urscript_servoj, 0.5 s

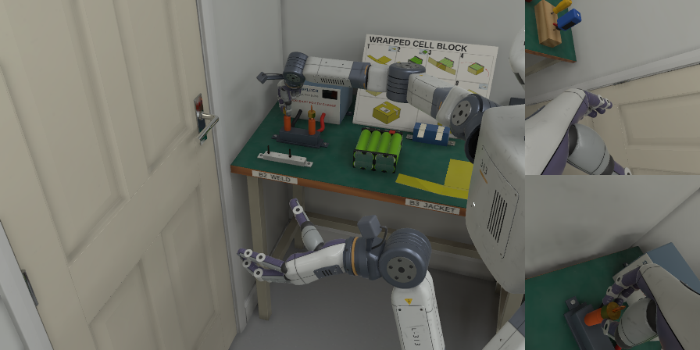R joints 30 77 -24 54 45 -69 62, 422 -830 114, 0 0 -100, 8 -100 0, 17, tips 12 31 124, 24 61 124, 6 64 125, -10 43 56, -22 42 51. L joints 41 17 -11 132 29 -85 128, 559 103 429, 53 -84 8, -78 -45 44, 96, tips 15 12 123, 21 -106 124, 4 -106 125, -13 -107 122, -28 -104 102. Torso joints 667. Camera 607 836 1073, -5 -81 -59, -99 10 -6
servoj([0.5310, 1.3366, -0.4273, 0.9429, 0.7820, -1.2059, 1.0847]) # right
rq_move(211) # right
set_thumb([0.012, 0.031, 0.124]) # right
set_index([0.024, 0.061, 0.124]) # right
set_middle([0.006, 0.064, 0.125]) # right
set_ring([-0.010, 0.043, 0.056]) # right
set_little([-0.022, 0.042, 0.051]) # right
servoj([0.7072, 0.2925, -0.1949, 2.3061, 0.5003, -1.4790, 2.2276]) # left
rq_move(0) # left
set_thumb([0.015, 0.012, 0.123]) # left
set_index([0.021, -0.106, 0.124]) # left
set_middle([0.004, -0.106, 0.125]) # left
set_ring([-0.013, -0.107, 0.122]) # left
set_little([-0.028, -0.104, 0.102]) # left
set_torso([0.667])

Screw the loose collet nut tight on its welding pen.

servoj([0.5314, 1.3369, -0.4276, 0.9443, 0.7784, -1.2120, 1.0943]) # right
rq_move(158) # right
set_thumb([0.014, 0.021, 0.124]) # right
set_index([0.024, 0.072, 0.125]) # right
set_middle([0.006, 0.072, 0.125]) # right
set_ring([-0.010, 0.041, 0.060]) # right
set_little([-0.021, 0.040, 0.055]) # right
servoj([0.7072, 0.2925, -0.1948, 2.3052, 0.5005, -1.4784, 2.2273]) # left
